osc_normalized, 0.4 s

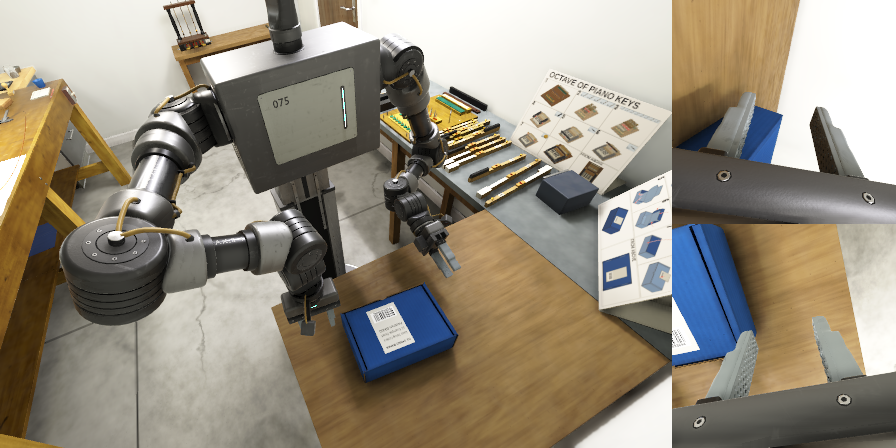R 420 -164 967, 9 -1 -100, -13 -99 0, 50. L 429 209 922, 95 -4 -30, 30 -4 95, 50. Base. Camera 752 -210 1632, -64 24 -73, 44 89 -10

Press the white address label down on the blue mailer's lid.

[-0.007, -0.132, 0.032, 0.000, 0.000, 0.000, 0.09, 0.000, 0.000, 0.000, 0.000, 0.000, 0.000, 0.09, 0.000, 0.000, 0.000]
